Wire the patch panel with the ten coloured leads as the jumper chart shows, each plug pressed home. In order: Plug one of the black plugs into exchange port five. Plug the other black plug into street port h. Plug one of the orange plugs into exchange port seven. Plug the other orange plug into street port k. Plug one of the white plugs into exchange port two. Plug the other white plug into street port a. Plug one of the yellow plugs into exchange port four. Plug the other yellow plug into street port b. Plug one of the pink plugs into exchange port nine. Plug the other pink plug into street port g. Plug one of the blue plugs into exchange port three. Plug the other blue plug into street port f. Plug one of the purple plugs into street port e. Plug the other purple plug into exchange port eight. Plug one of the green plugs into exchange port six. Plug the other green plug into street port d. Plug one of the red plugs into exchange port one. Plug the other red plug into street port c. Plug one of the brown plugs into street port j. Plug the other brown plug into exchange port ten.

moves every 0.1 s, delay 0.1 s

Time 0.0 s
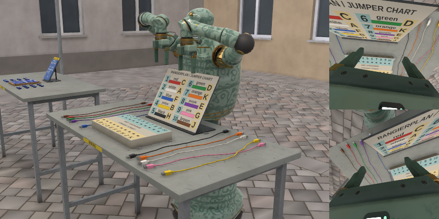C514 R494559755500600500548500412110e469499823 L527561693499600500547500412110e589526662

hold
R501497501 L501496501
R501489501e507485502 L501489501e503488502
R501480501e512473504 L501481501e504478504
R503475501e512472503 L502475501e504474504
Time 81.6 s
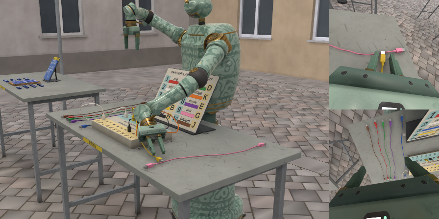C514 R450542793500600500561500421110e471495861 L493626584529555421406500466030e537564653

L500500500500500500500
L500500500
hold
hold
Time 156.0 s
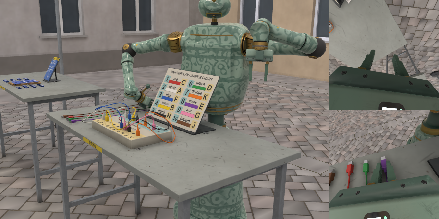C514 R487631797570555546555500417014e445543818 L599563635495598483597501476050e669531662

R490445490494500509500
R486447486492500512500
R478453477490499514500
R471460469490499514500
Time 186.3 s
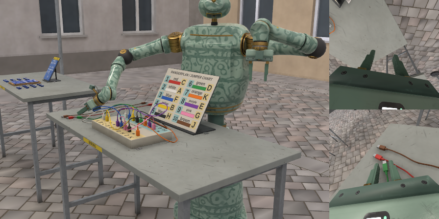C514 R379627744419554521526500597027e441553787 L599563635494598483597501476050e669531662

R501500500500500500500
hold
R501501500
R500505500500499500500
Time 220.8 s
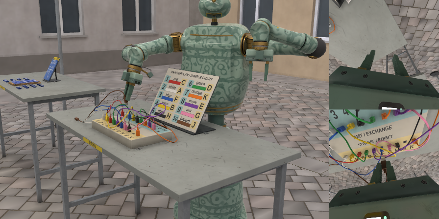C514 R454593658469592478559501419014e458546739 L599563635495598483597501476050e669531662

R518538463491500511500
R522543472493500507500
R522542479496500504500
R514527487
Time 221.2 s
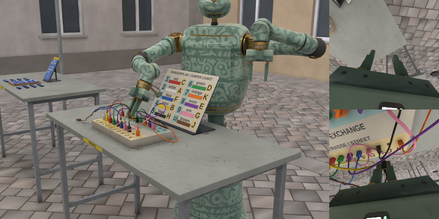C514 R464613642457585469559500419014e472556729 L600563635495598483597501476050e669531662

R505510495
R501503500
R500501501
hold
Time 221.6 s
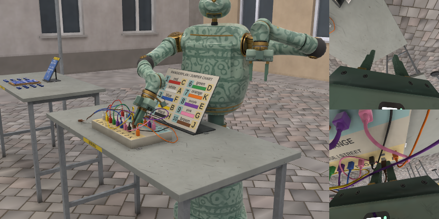C514 R465615641456584468559500419014e474557728 L599563635494598483597501476050e669531662

hold
R499505500500498501500
R497510499501497502500
R498509499501498501500
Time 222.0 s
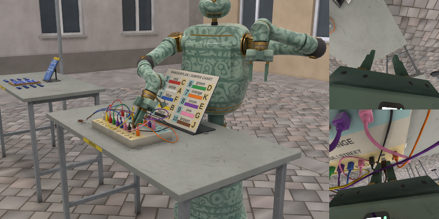C514 R465618641456584468561501421014e475558728 L600563635494598483597501476050e669531662

R499505500500499500500
R500507500
R500509500
R500507501
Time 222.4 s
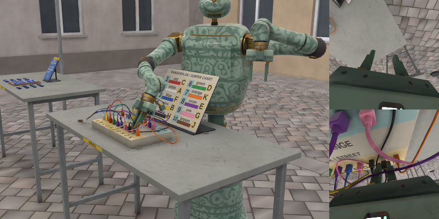C514 R464620640456584467561501421014e476559728 L600563635494598483597501476050e669531662

R500504501
hold
hold
R499511500
R497517499
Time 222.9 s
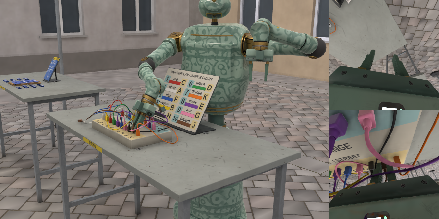C514 R464621640456584467561501421014e477560728 L600563635494598483597501476050e669531662

R497515499
R496513499
hold
hold
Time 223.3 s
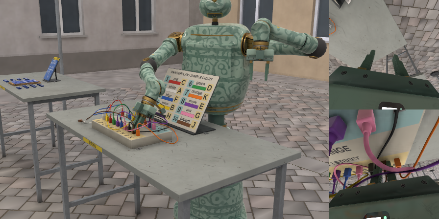C514 R464622640455583467562502421014e478560727 L600563636494598483597502476050e669531662

hold
R498507500
R500501501501500499513
R500500502
R500500501500500499500
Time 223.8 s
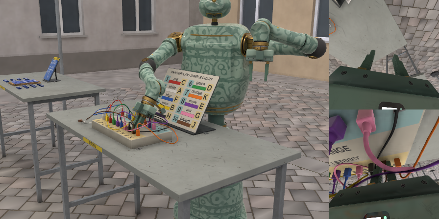C514 R464623640456583467562502421027e476560728 L599563635495598484597501476050e669532662

hold
R501495502
R506476508501499500500e486489505
R511455514503497501500e478480508
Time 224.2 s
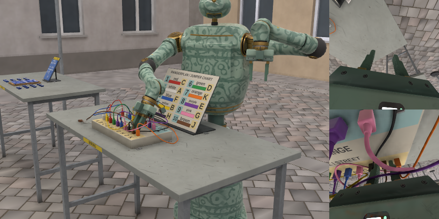C514 R466618642456584468562502421027e474558729 L599563635494598483597501476050e669531662

R505446519509492504500e480474506
R494446522516487506500
R478457528520483506500
R465472535521482506503
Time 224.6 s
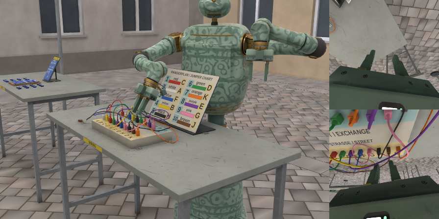C514 R463597651455586477574521436027e464547733 L600563635494598483597502476050e669531662

R458485541521482505500
R456495543520483504500
R455499543519484503500
R455501543519484502500
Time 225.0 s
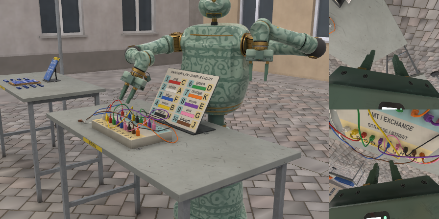C514 R443593669454588491585541467030e453544745 L600563635494598483597501476050e669531662

R456501542518484502500
R455500543519484501500
R456500543519485501500
R456500543518485500500
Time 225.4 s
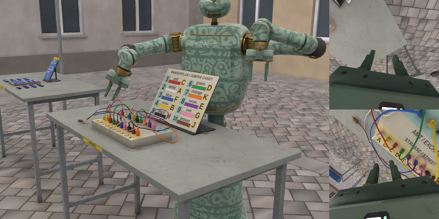C514 R426593686453588503588547498030e446543758 L599563635494598483597501476050e669531662

R456501542518484499500
R455501543519484499500
R456501542519484498500
R457504541519484497503
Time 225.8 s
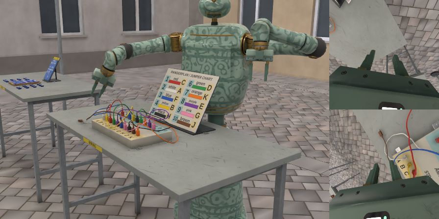C514 R403594707452586518585539536030e442543768 L599563635494598483597501476050e669531662

R460516538521483496500
R466530534522481496500
R475543525521482495500
R484552516519484494500e509520481
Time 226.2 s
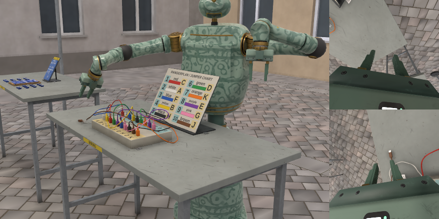C514 R389603721452582531575520563033e443548769 L599563635494598483597501476050e669531662

R492556509515488495500e513522476
R496552504510491497500
R499534501505494499500
R500513500502498500500
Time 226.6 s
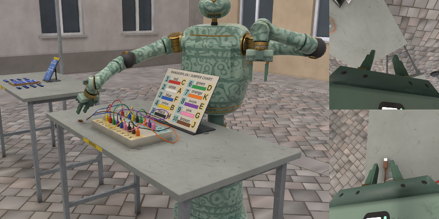C514 R385626725452578540564500577033e449557760 L599563635494598483597501476050e669532662

hold
hold
R501500499
hold
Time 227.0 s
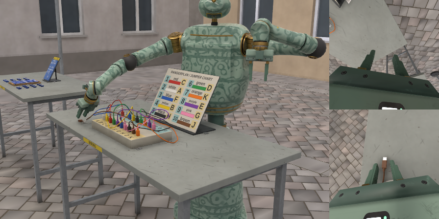C514 R385627725452578540563500577033e449558759 L599563635494598483597501476050e669532662

R500500500
R499503500500499500500
R498507499500498501500
R498512500
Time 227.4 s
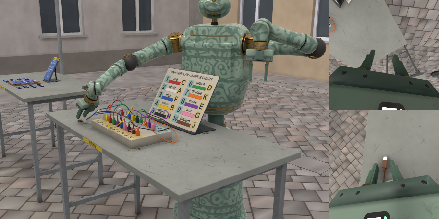C514 R385629724451578539562500578033e450559758 L599563635494598483597501476050e669532662

R499515500
R500510499
R501504500500500500467
hold
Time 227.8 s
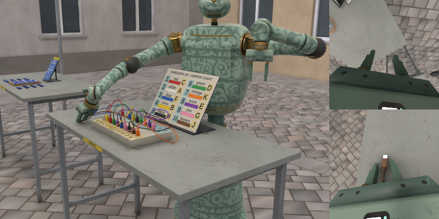C514 R384633724450578539562500578033e452561755 L599563635494598483597501476050e669532662

hold
hold
R502496499499500500500
R510479493496502501500
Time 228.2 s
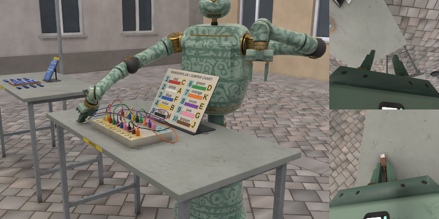C514 R386632724451578538562501578014e452561756 L599563635494598483597501476050e669532662

R519460488494505502500
R523451486489509504500
R525448484485512506500e486475522
R527446483482514506500
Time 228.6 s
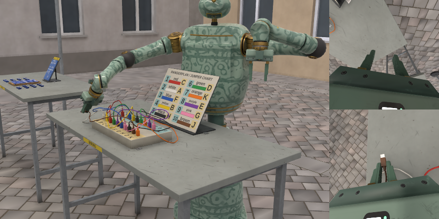C514 R396610716449581529572521567014e444551767 L599563635494598483597501476050e669531662

R528449482481515505500
R532456478480516505500
R539464474480517504500
R545475469480517503500
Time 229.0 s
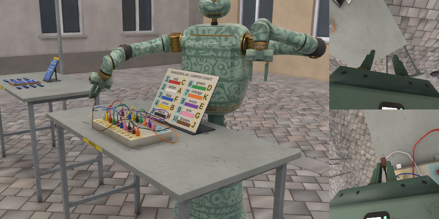C514 R409594708449584518581541542014e442543770 L599563635495598483597501476050e669531662

R550486466480516503500
R551495465480515502500
R552498465480515501500
R551499466481515500500
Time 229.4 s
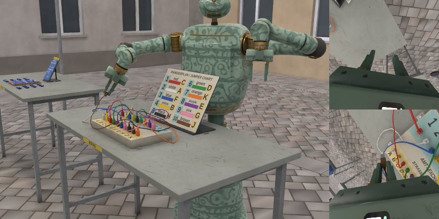C514 R431591693448585504585552507014e444542761 L599563635495598483597501476050e669531662

R551498465481515500500
R551498466481515500500
R552498465480515499500
R551498466480515498500
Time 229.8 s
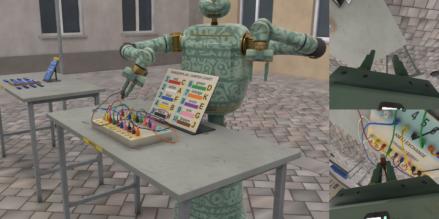C514 R457590675447584489582547468014e451541747 L599563635495598483597501476050e669531662

R550498466481514497500
R550498466481514497500
R551498466480514496500
R550500466479514495500
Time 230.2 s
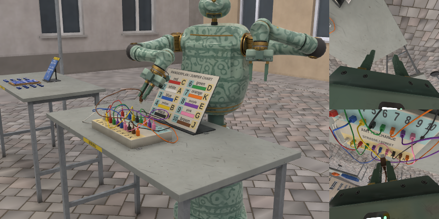C514 R477589662448582477575532442014e463541732 L599563635495598483597501476050e669531662

R549505466479515495500
R539521470479515494500
R525538475480513494500
R510550483487508496500
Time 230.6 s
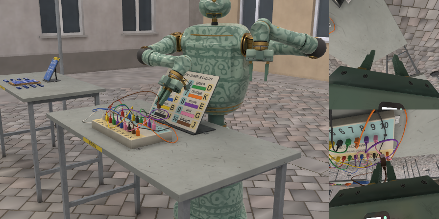C514 R494598649448578465561505421014e477548723 L600563635494598483597501476050e669531662

R500554491494503498500
R496539496
R497516499
hold
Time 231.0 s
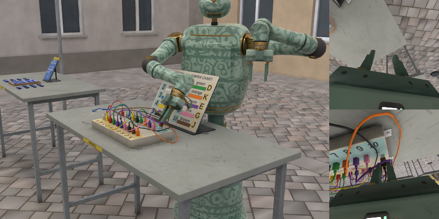C514 R494615646448576462559500419014e481557724 L599563635494598483597501476050e669531662

hold
R499500501
R499500501
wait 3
R499499501
hold
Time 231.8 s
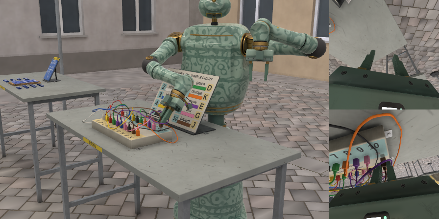C514 R494615646448577462559500419014e481558724 L600563635494598483597501476050e669531662

hold
R499503499499499503500
R498507498499498505500
R497506502499498504500
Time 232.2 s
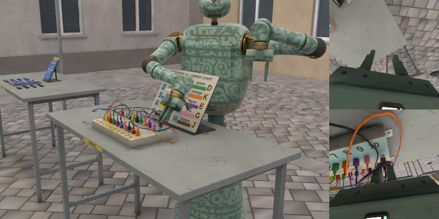C514 R493616646446575461560501420014e482558724 L600563635494598483597501476050e669531662

R496502505
R495499507
R495499507
R496499507
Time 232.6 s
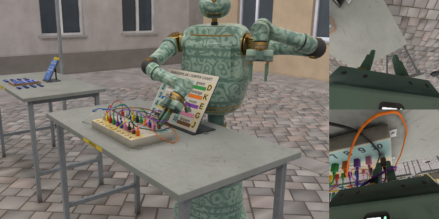C514 R492617648445573459561502421014e479559726 L599563635494598483597501476050e669531662

R496500506
R499499501
R502498497
R503498497
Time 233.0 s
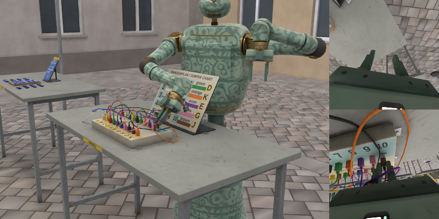C514 R490616649445573460561502421014e478559726 L599563635494598483597501476050e669531662

hold
hold
hold
R500501500501502499500
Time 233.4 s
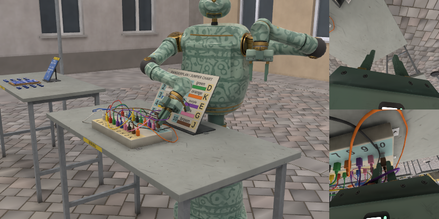C514 R491616648445573460561502421014e478559726 L599563635494598483597501476050e669531662

R501502500502504499500
R501506501e505499497
R500509501
R499506501
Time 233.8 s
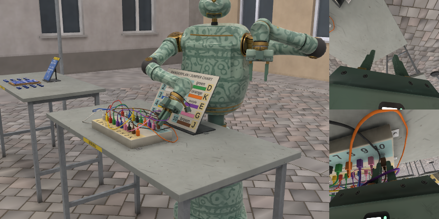C514 R491618648444574463558503419014e480559725 L600563635494598483597501476050e669531662

R499504501
hold
hold
R497509499
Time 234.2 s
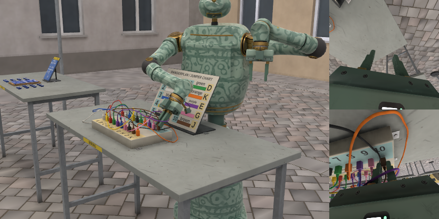C514 R491619648444574463558503419014e480559725 L600563635494598483597501476050e669531662

R496515499
R496515499
R496513499
hold
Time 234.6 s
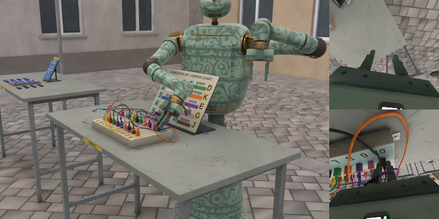C514 R491620648444573462558502419014e481560725 L600563636494598483597501476050e669531662

hold
R498505500
R499500501501500499513
R500499502501500499500
hold
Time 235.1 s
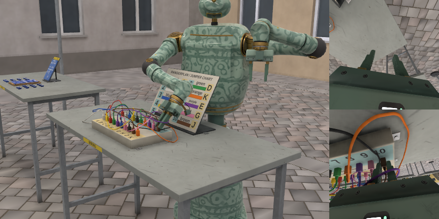C514 R491620648444574463558503419027e481560725 L599563635494598484597501476050e669531662

hold
R502496502
R510477509501500499500
R516457517501500498504e487482500
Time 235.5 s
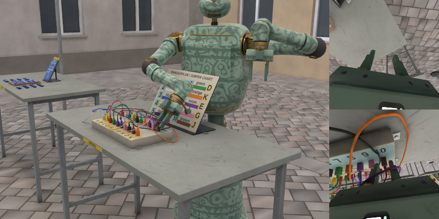C514 R493616650445575463558503419027e479559726 L599563635494598483597501476050e669531662

R510447523502500496500e479474503
R499446527504500494503
R488450531506500493500
R480456535506501492503
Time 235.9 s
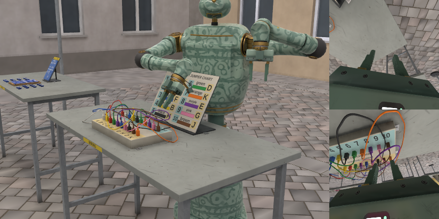C514 R493594661452581467559502419034e468547729 L600563635494598483597502476050e669532662

R475463541506501492500
R473470547506500492503
R472476549506500493500
R470478550506501493504
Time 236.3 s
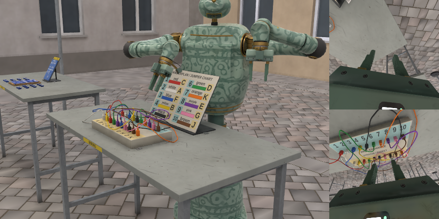C514 R482580681462589473559501419040e451536746 L599563635494598483597502476050e669532662

R470479550506501492500e473486552
R470479551506500492503e477490556
R470479551506500492500e482488558
R471479551506501493503e488489556
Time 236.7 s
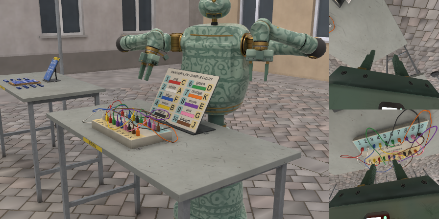C514 R468571702473594481559500419047e441531770 L599563635494598483597502476050e669531662

R471480550506501493500
R473481547506500493500
R484488529504500495500
R494495510
